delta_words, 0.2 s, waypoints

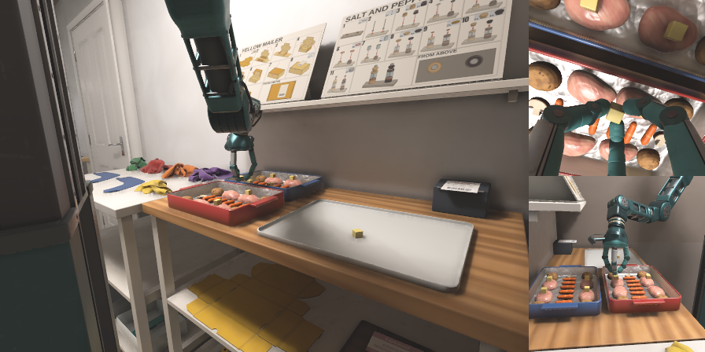R -91 182 936, -1 100 0, 59 0 -81, 18, tips 0 -18 152, 15 8 152, -15 8 152. Base. Camera 270, -1 19 98, 100 5 0

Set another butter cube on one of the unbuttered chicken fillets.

R left 43 down 22 away 25 ccw 5 close 15t500504499i495496497m505497498 B501500500
